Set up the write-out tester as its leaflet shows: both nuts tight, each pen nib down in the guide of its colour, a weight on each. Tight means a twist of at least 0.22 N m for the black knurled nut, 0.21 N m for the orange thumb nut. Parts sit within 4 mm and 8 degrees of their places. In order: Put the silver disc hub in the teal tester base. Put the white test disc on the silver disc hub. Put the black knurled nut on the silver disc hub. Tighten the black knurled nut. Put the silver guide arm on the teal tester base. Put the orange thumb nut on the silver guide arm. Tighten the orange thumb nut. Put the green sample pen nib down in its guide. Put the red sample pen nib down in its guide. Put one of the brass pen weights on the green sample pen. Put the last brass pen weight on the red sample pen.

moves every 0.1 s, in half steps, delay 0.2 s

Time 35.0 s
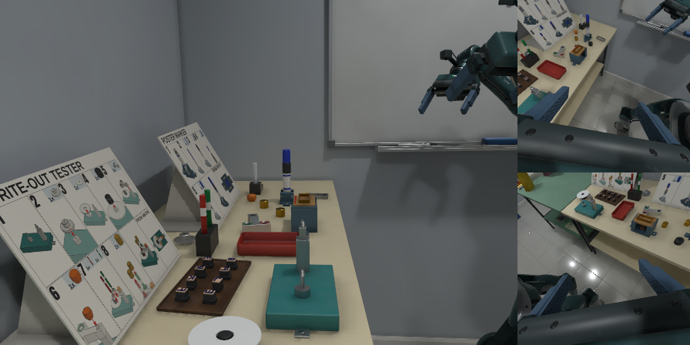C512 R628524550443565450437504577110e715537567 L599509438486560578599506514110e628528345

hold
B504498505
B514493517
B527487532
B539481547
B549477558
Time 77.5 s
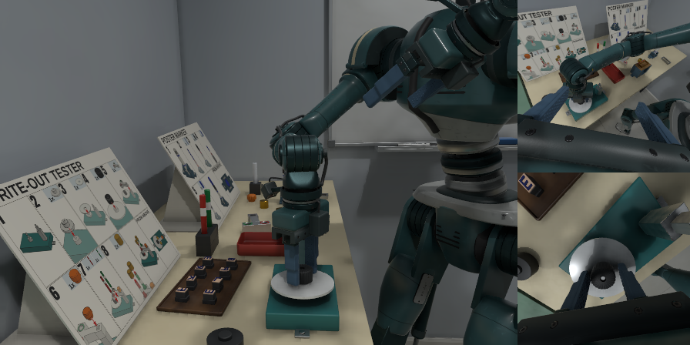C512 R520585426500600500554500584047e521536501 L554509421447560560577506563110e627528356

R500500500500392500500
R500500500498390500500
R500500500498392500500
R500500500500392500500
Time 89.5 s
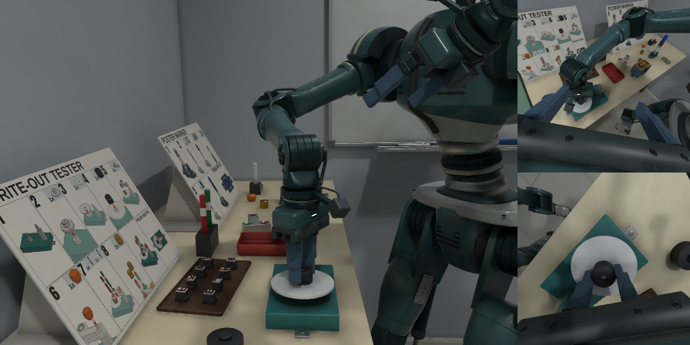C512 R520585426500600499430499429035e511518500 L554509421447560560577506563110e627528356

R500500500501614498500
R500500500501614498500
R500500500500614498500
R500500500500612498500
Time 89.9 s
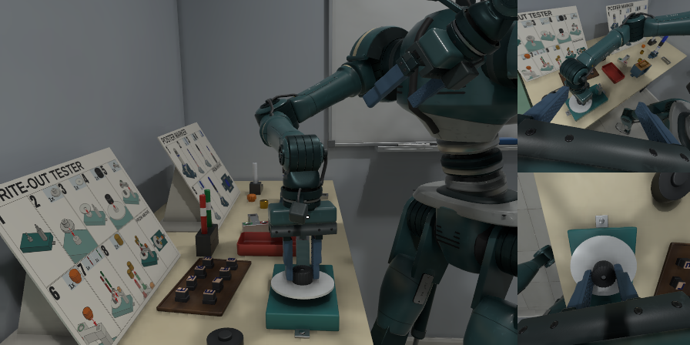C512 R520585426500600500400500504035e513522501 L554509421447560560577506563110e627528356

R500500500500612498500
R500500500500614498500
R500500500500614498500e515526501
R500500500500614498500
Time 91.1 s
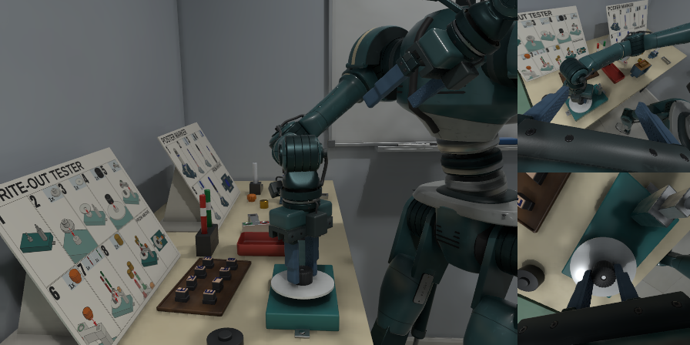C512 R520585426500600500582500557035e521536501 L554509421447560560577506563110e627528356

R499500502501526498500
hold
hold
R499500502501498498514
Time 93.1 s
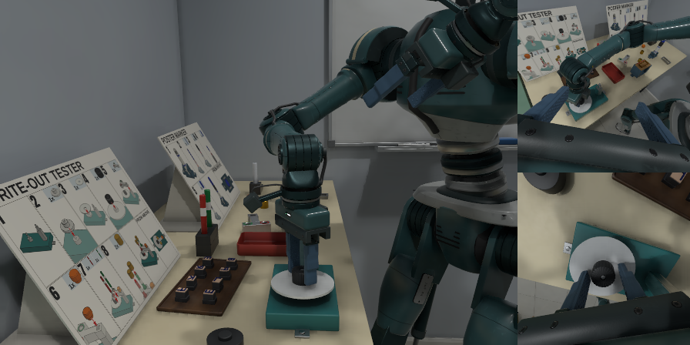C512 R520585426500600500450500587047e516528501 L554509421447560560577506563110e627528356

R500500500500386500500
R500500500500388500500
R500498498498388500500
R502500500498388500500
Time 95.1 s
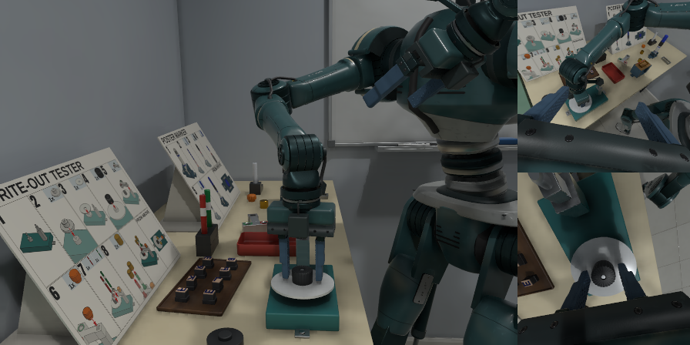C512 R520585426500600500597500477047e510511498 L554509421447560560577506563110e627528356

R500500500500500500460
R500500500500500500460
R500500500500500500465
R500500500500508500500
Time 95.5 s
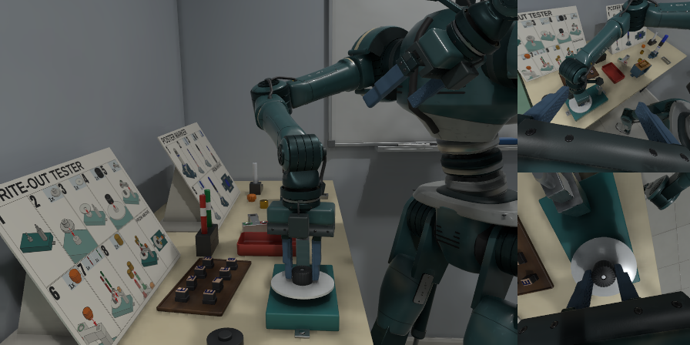C512 R519585426500600500597500477035e510511498 L554509421447560560577506563110e627528356

R500500500500546500500
R500500500500586500500
R500500500500606500500
R500500500500610500500
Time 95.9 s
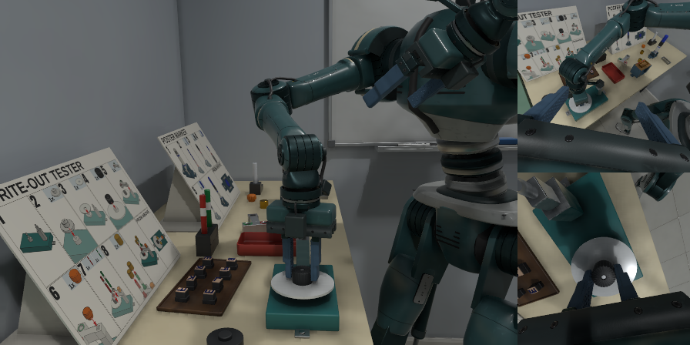C512 R520585426500600500593500464034e510511498 L554509421447560560577506563110e627528356

R500500500500610500500
R500500500500612500500
R500500500500612500500
R500500500502612500500e506520501
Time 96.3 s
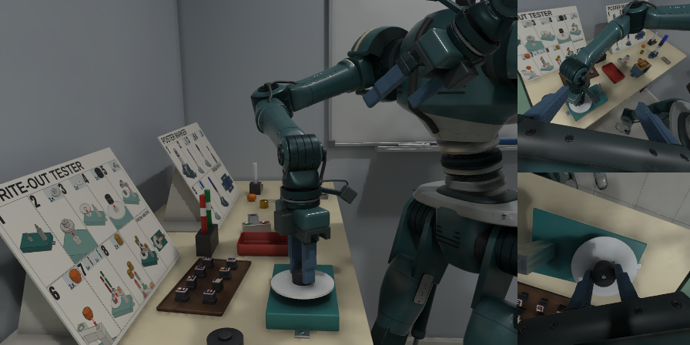C512 R519585426500600500530500405034e510513499 L554509421447560560577506563110e627528356

R500500500502610500500
R500500500500610500500
R500500500500610498500
R500500500500610498500
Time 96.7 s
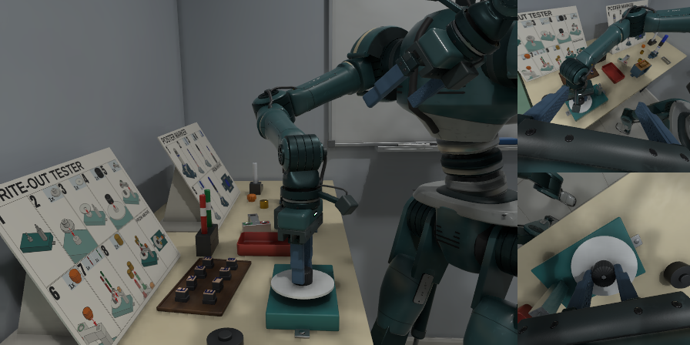C512 R520585426500600500451500413034e511517500 L554509421447560560577506563110e627528356

R500500500502612500500
R500500500502610500500
R500500500500610498500
R500500500500612498500
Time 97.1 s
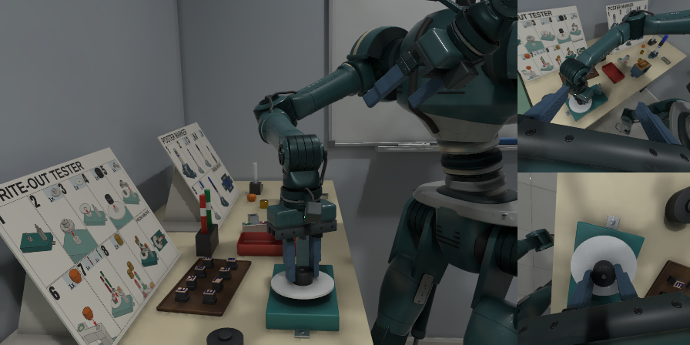C512 R520585426500600500403500476034e512520501 L554509421447560560577506563110e627528356

R500500500500610498500e511524502
R500500500500610498500
R500500500500610498500
R500500500500602500500
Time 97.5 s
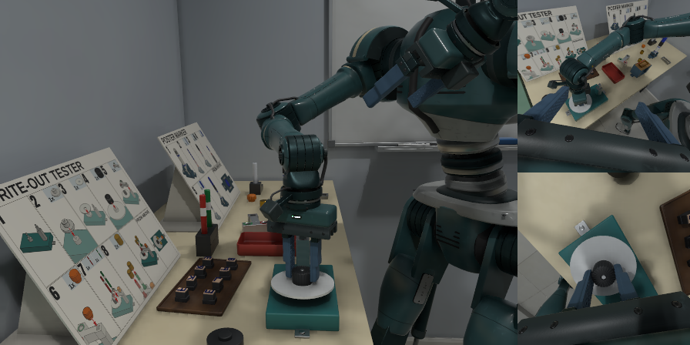C512 R520585426500600500416500554034e514524501 L554509421447560560577505563110e627528356

R500500500500568500500
hold
R500500500500508498500
hold
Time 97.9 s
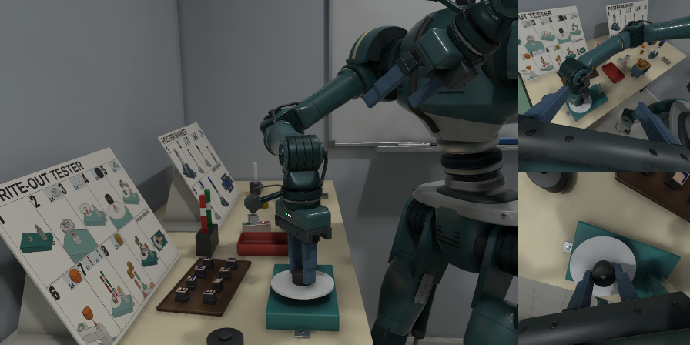C512 R520585426500600500459500591034e516527501 L554509421447560560577506563110e627527356

hold
R500500500500504500514
R500500500500504500513
hold
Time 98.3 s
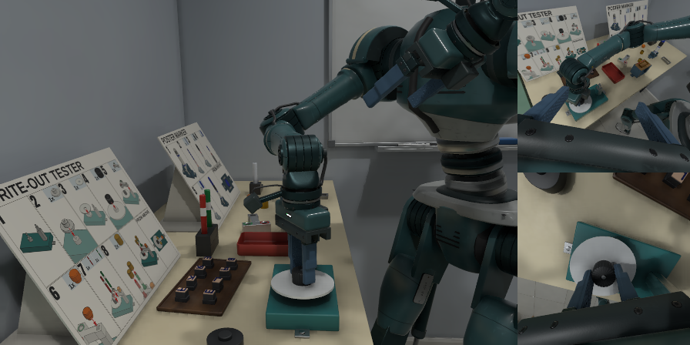C512 R520585426500600500459500591034e516528501 L554509421447560560577506563110e627527356

R500500500
R500494500
R500472500
R497452505500498500500
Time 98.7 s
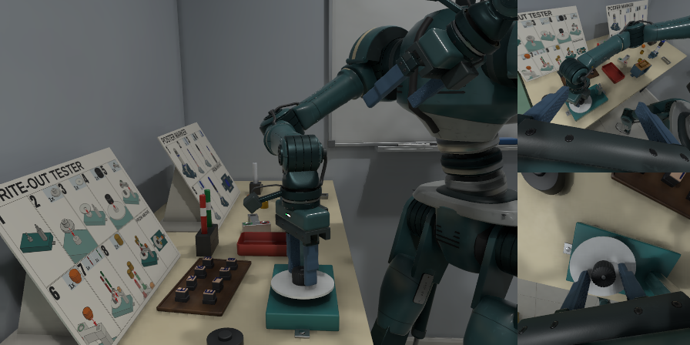C512 R520585426500600500461500592047e516528501 L554509421447560560577506563110e627527356

R488450527500492500500
R477460552500484500500
R462472575500476500500
R457484588500470500500
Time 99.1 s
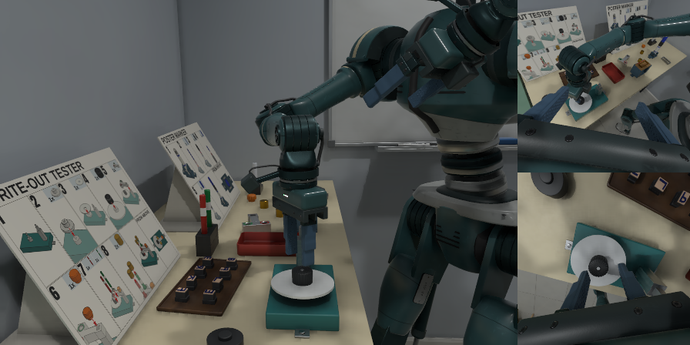C512 R518576430500600500457500590047e513525504 L554509421447560560577506563110e627527356

R455490597500468500500
R455490599502468500500
R457490596502468500500
R459490596500470500500
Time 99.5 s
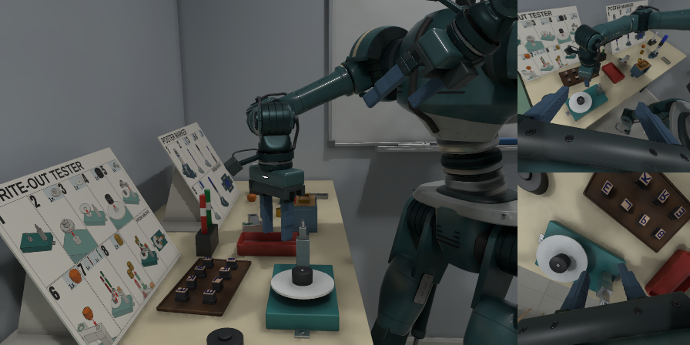C512 R509572449500600499439500579047e507521522 L554509421447560560577506563110e627528356

R461490597500470500500
R464492601502468500500
R466494602502468500500
R473496603500468500500
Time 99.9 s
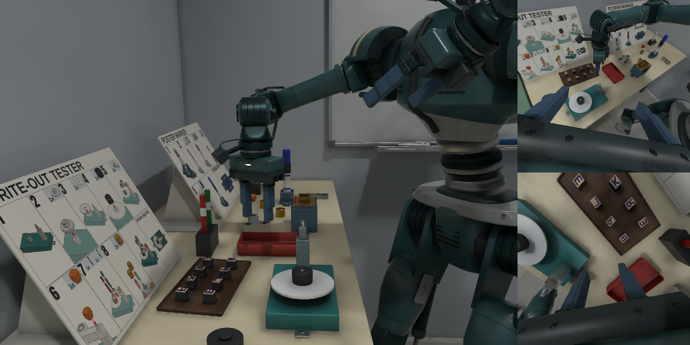C512 R500570470500600500422500563047e507517542 L554509421447560560577506563110e627528356

R481500603500468500500
R487504604500470500500
R493512604502470500500
R500522605502468500500
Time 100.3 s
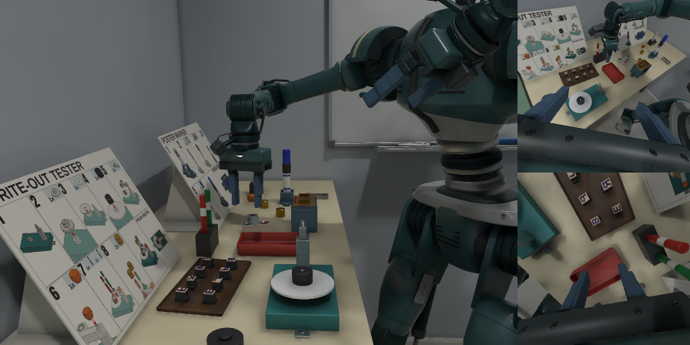C512 R494570492500600500410500543047e512512562 L554509421447560560577506563110e627528356

R507534601500468500500
R508540597500468500500
R510544594500468500500
R512546594500468500500
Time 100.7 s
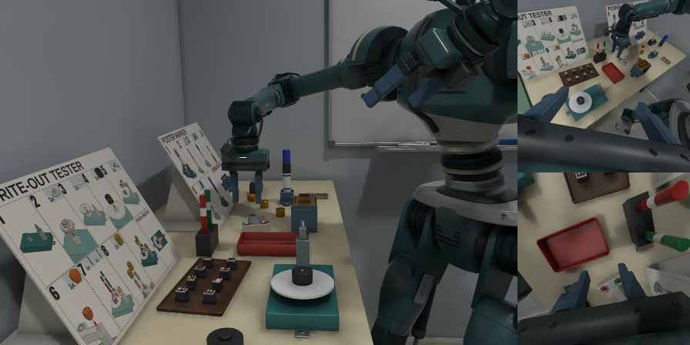C512 R495575514500600500402500521047e523507580 L554509421447560560577506563110e627528356

R513548591500470500500
R512546586500472500500
R510538570500476502500
R506530552502482501500
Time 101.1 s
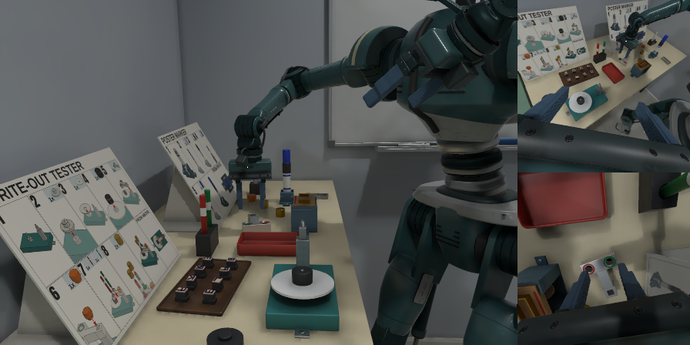C512 R497584531500600500400500500047e534502591 L554509421447560560577506563110e627528356

R505518530502490500500
hold
hold
hold
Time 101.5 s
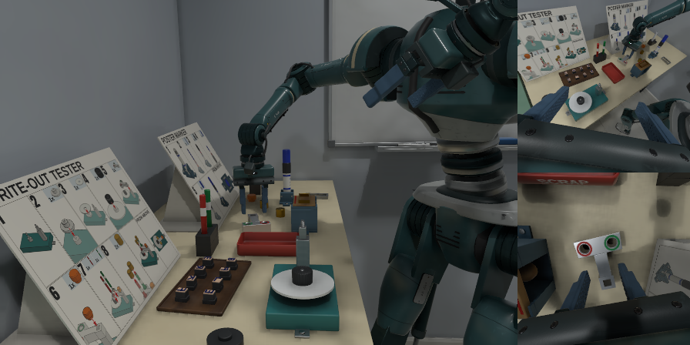C512 R498590543500600500401500487047e538499595 L554509421447560560577506563110e627528356

R500518502
R500538502
R500546502
R500540500
R500524500
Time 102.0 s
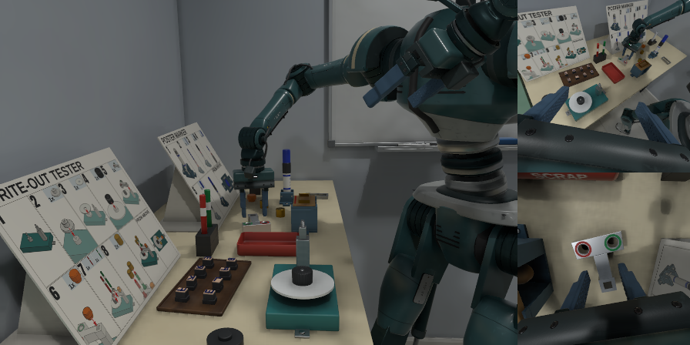C512 R498594543500600500401500487047e538500594 L554509421447560560577506563110e627527356

hold
hold
hold
R500500500500500500460
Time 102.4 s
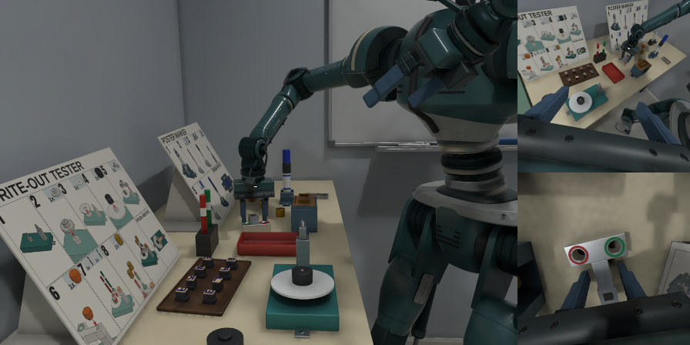C512 R498600543500600500401500487047e536503593 L554509421447560560577506563110e627527356

R500500500500500500460
R500500500500500500460
R500500500500500500467
hold
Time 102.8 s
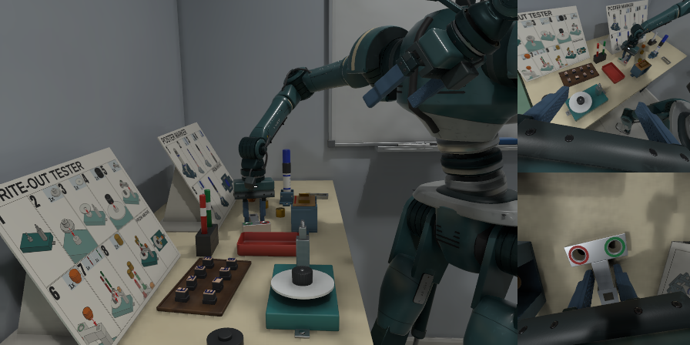C512 R498600543500600500401500487033e536503593 L554509421447560560577506563110e627527356

hold
R500484500
R500458500
R498432492
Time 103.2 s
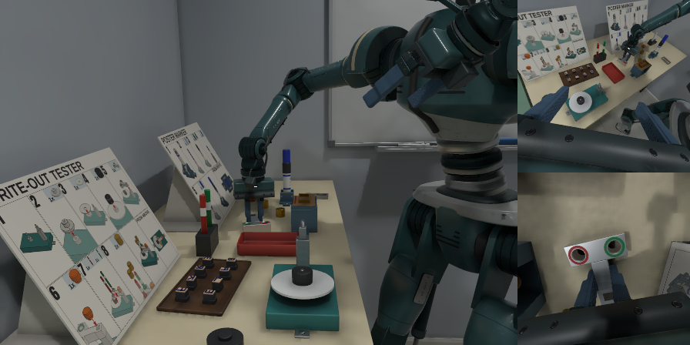C512 R498600543500600500401500487021e536503593 L554509421447560560577506563110e627527356

R501420477500502500500
R501416461500504500500
R499412445500506500500
R500408436500506500500
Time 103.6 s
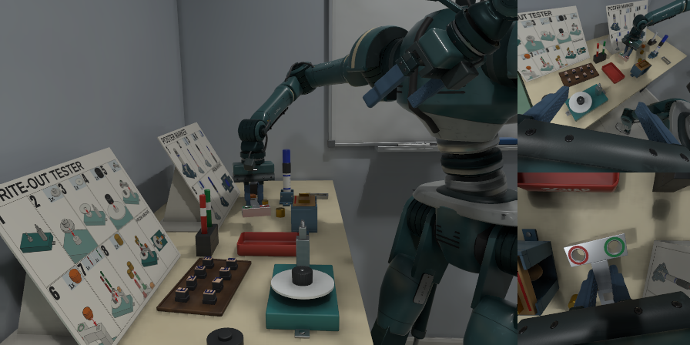C512 R499585540500600500401500488021e538498595 L554509421447560560577506563110e627527356

R501408432500506498500
R501412432500506498500
R502414428500506500500e453506464
R503418423498506500500
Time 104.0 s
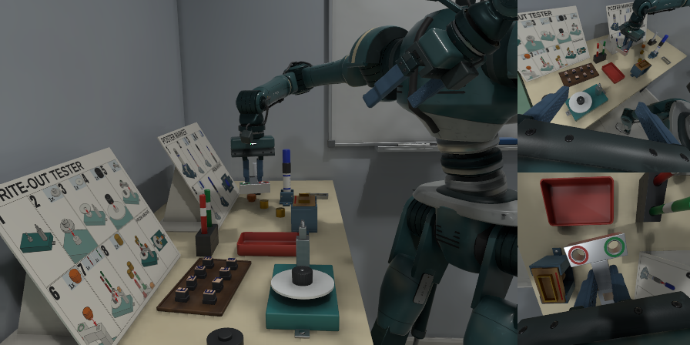C512 R498568529500600500400500492021e535499593 L554509421447560560577506563110e627527356

R505424417498506500500
R512440409500506500500
R518460399500506500500
R527480395500506500500
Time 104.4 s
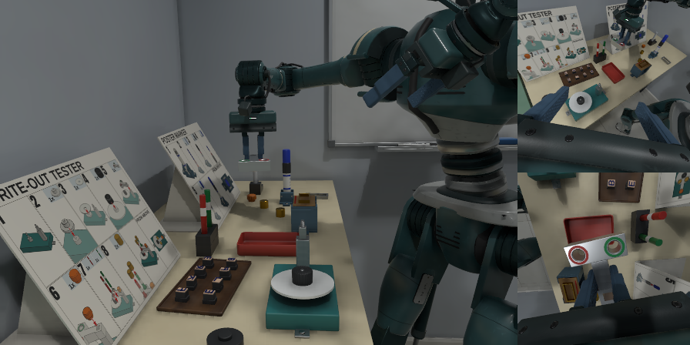C512 R499549510500600500400500497021e524500583 L554509421447560560577506563110e627528356

R537496395500506498500
R544510397500506500500
R551520400498506500500
R554528407498506500500
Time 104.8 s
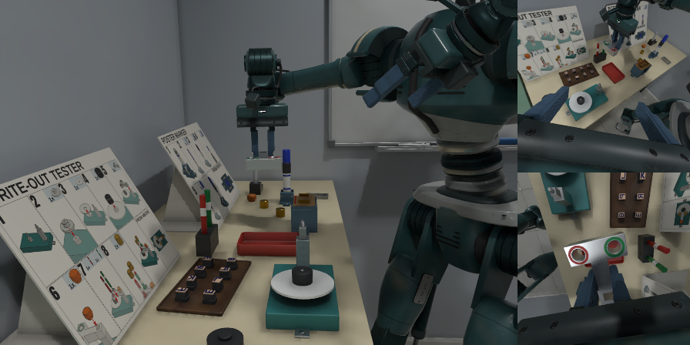C512 R505546491500600501400500501021e511504564 L554509421447560560577506563110e627528356

R557534411
R557536411498504500500
R560536412498506499500
R560536414500506498500
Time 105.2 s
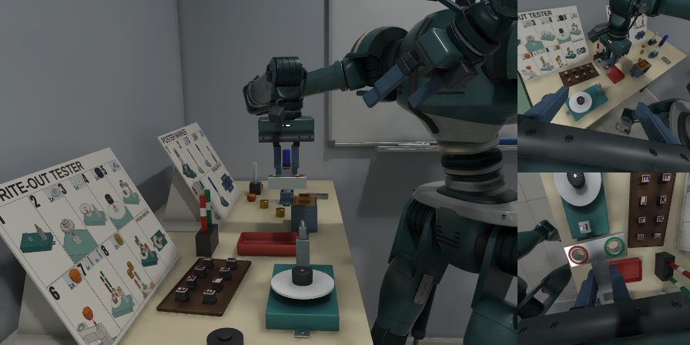C512 R518552468500600501400500505021e505510543 L554509421447561560577506563110e627528356

R558536415500506500500
R550532425498506500500
R542528441498504500500
R526518463
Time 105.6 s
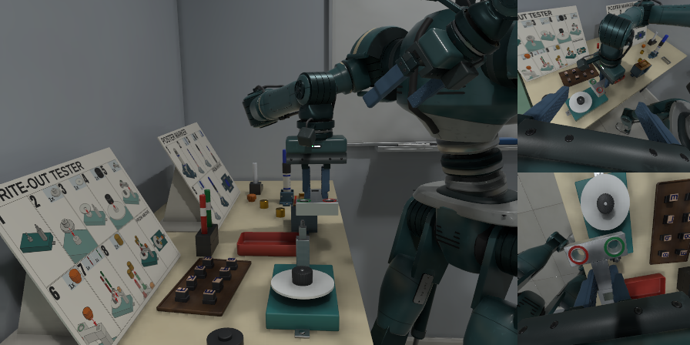C512 R529559452500600501400500509021e505516522 L554509421447561560577506563110e627528356

R512506483
hold
hold
hold
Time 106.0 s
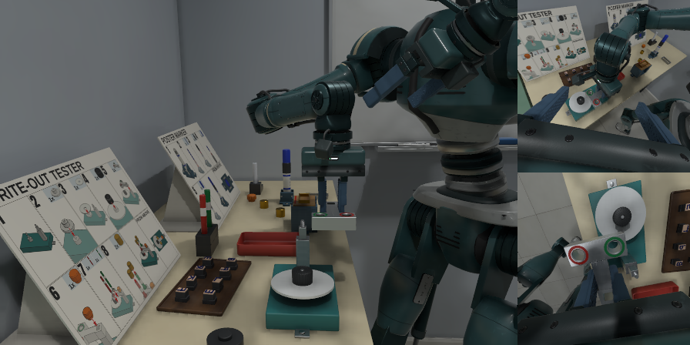C512 R536564443500600500401500511021e508519512 L554509421447560560577506563110e627528356

R484498502500502498500
R470498503
R460502505
R460504505
R460504505
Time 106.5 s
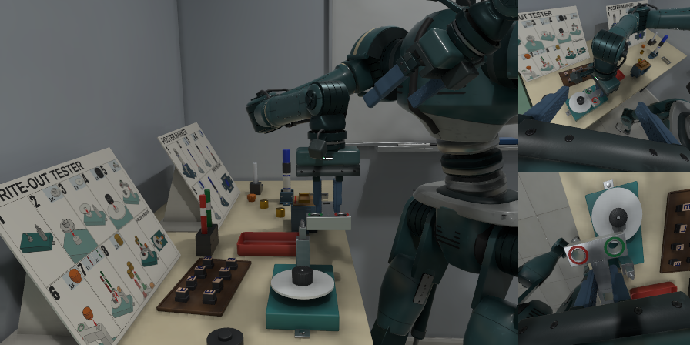C512 R532564443501600500401501512021e507518514 L554509421447560560577506563110e627528356

R464502504
R472502504
R482502502
R492506500
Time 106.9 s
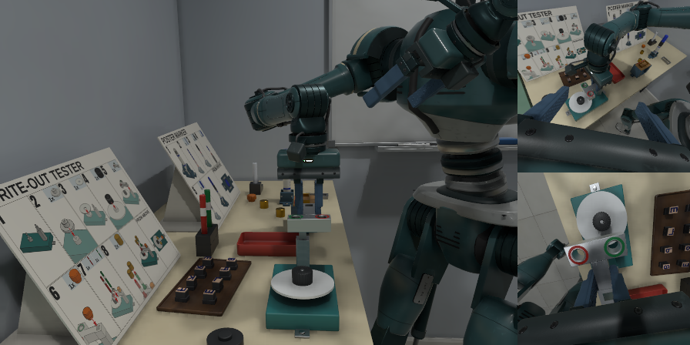C512 R524565444501600500401501512021e506517517 L554509421447560560577506563110e627528356

R498512500
R500518500
R500520500
R500518500498500500500
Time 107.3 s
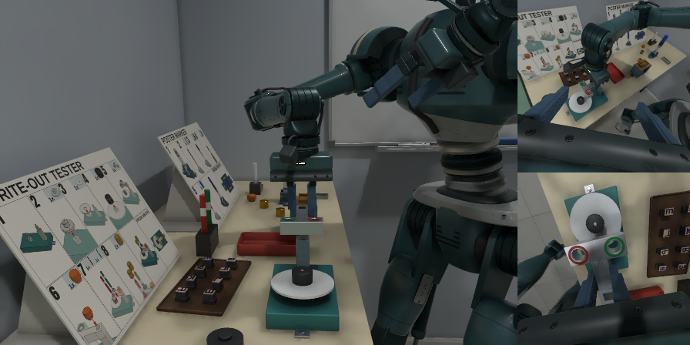C512 R522566444501600500401501512021e506518518 L554509421447560560577506563110e627528356

R500514500
R500508502
R500504500
hold
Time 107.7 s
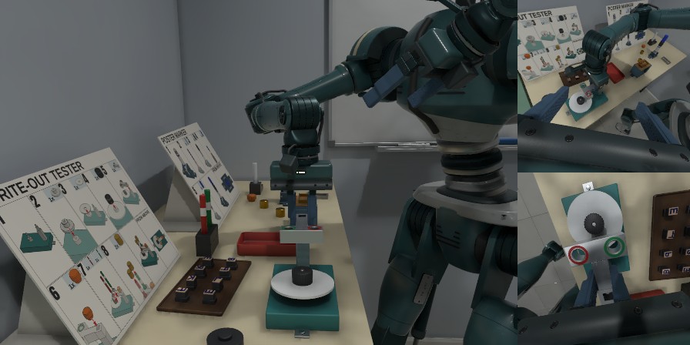C512 R522570444500600499401500512021e507519519 L554509421447560560577506563110e627528356

hold
R500510500
R500522500
R500522500
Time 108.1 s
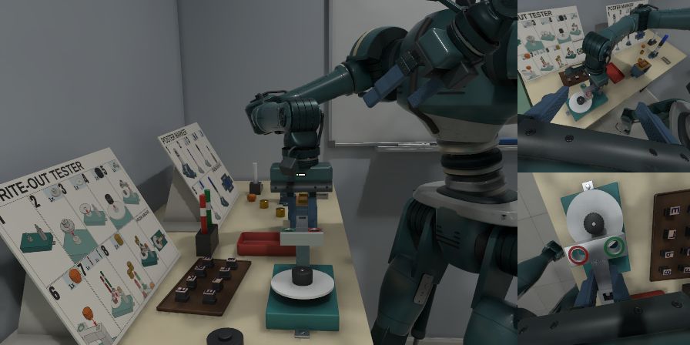C512 R522571445500600500401501512021e507520519 L554509421447560560577506563110e627528356

R500512500
R500506500
hold
hold
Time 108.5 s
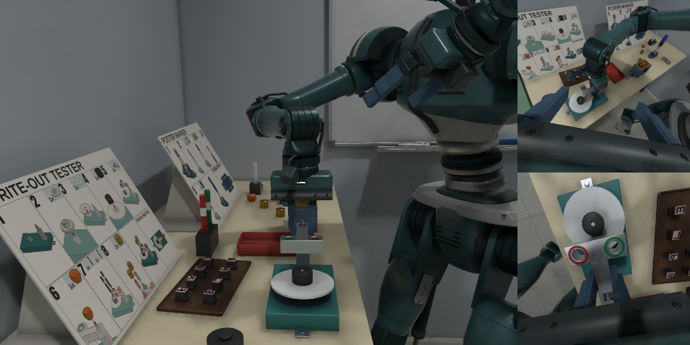C512 R522575444500600500401500512021e508521519 L554509421447560560577506563110e627528356

R500500500500500500517
hold
hold
hold
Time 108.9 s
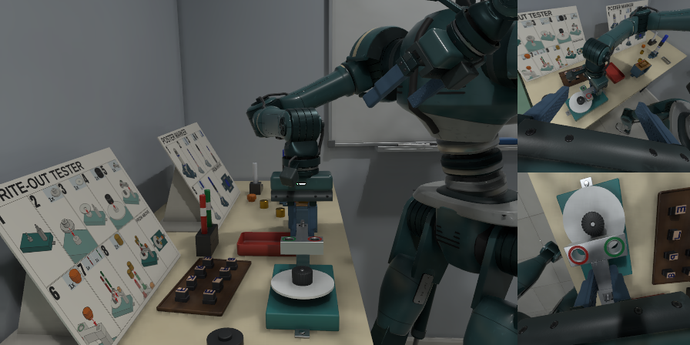C512 R522575444500600500401500512024e508521519 L554509421447560560577506563110e627528356

hold
hold
R500486500
R500458500
R485440508500502500516
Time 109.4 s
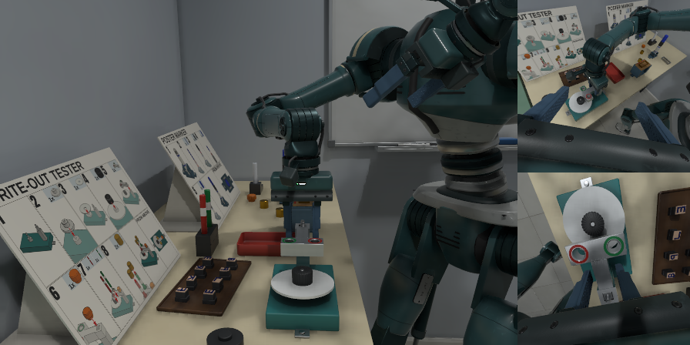C512 R522575444500600500401500512038e508521519 L554509421447560560577506563110e627528356

R462438521500506500500
R447450545500510500500
R445464572500514500500
R452476593500514500500
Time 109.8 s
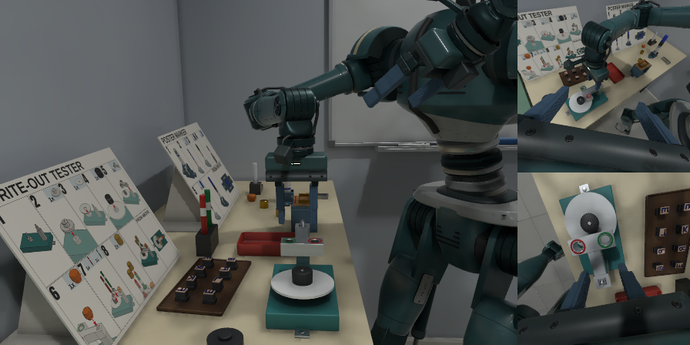C512 R518565446500600500401500514052e506516521 L554509421447560560577506563110e627528356

R460484604500514500500
R469490606502514500500
R472494609502514500500
R474494611502514500500
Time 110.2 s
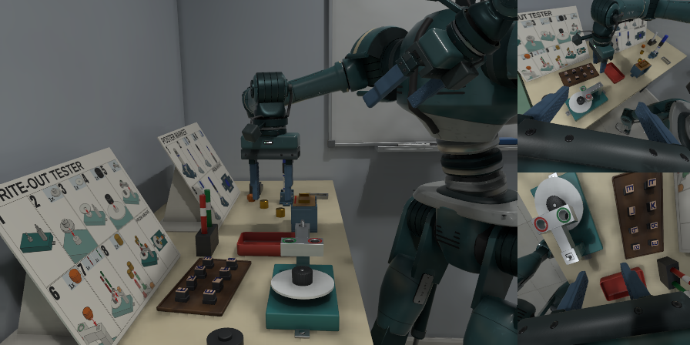C512 R508559462500600499403500522054e505512540 L554509421447560560577506563110e627528356

R477496612500516500500
R478496610500516500500
R479496612502514500500
R478496610502512500500
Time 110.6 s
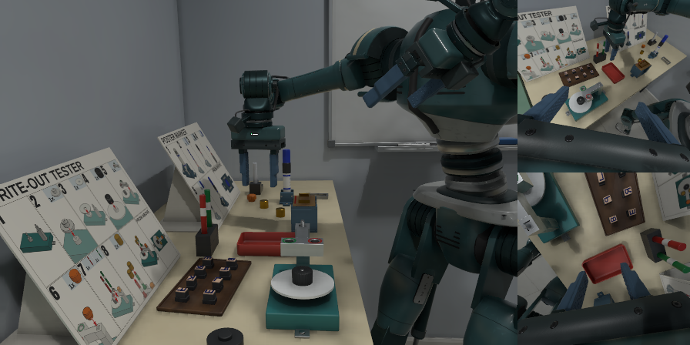C512 R502557485500600500405500533054e511509563 L554509421447560560577506563110e627528356

R478496610500514500500
R480498609500514500500
R481498613502514500500
R483498613502514500500
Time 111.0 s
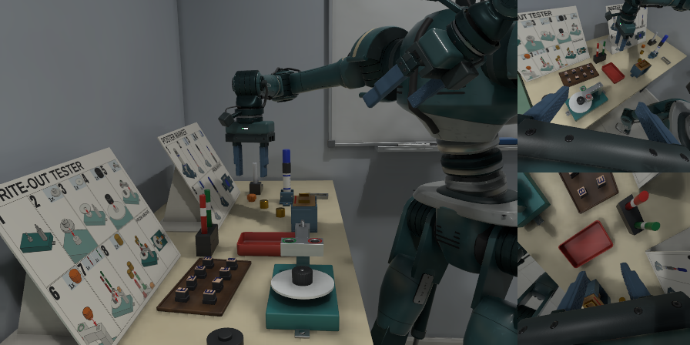C512 R497556512500600499410500544054e524503582 L554509421447560560577505563110e627528356

R483500611500514500500
R485502610500514500500
R485502612500514500500
R485502612500514500500
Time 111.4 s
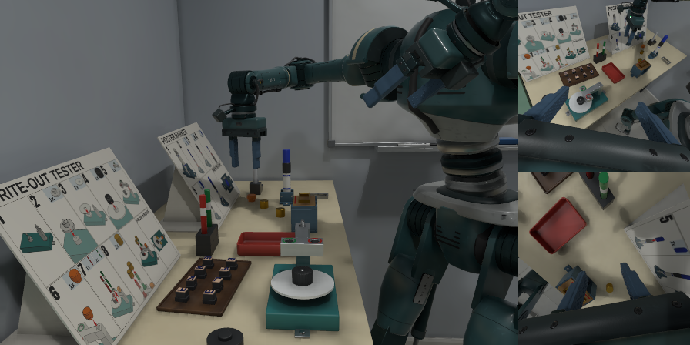C512 R493556533500600500414500552054e538495595 L554509421447560560577506563110e627528356

R487502612502514500500
R487504612502514500500e540482515
R487506610500514500500
R488508609500516502500
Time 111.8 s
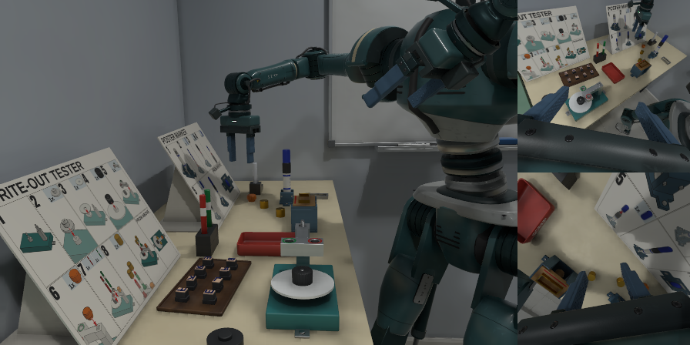C512 R490557560501600500421501562054e551487601 L554509421447560560577506563110e627528356

R493516610500516502500
R496526608500516500500
R500538605502516500500
R505554593502518500500
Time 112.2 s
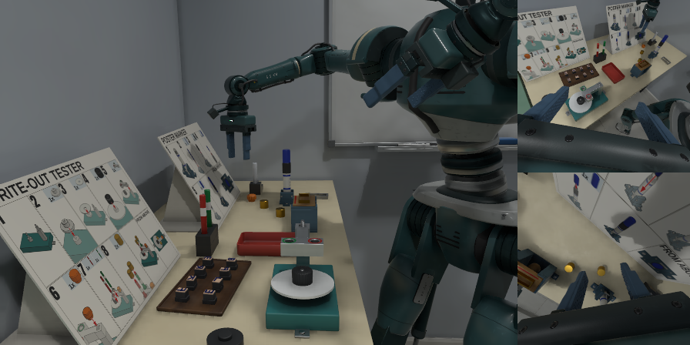C512 R487559583500600499429500570054e557484603 L554509421447560560577506563110e627528356

R513570581500518500500
R519584565500518502500
R525592547502516501500
R525586529502514500500
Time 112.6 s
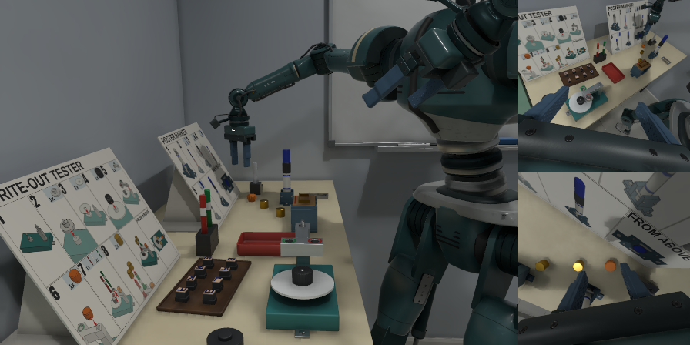C512 R488568602501600500437501578054e556484603 L554509421447560560577506563110e627528356

R522570515500512500500
R514548509
R507520504
hold
